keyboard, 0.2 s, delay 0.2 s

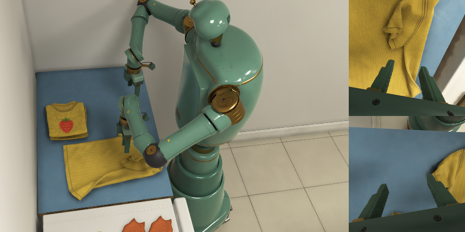R -53 1459 1509, 1 100 0, 47 0 -88, 70. L -64 1487 1180, -3 96 -29, 23 -28 -93, 46. Base. Camera 1620, 7 73 68, 100 -10 0

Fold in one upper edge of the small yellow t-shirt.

L> a19 r8 s30 i2 e1 j2 z14
